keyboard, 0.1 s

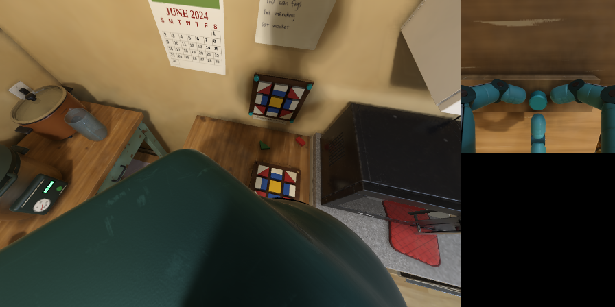R -129 823 256, 0 100 -1, -71 0 -71, 34, tips 0 -25 136, 22 13 137, -22 13 136. Base. Head 54 62. Camera 846, 0 89 46, 100 0 0

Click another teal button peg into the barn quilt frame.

-
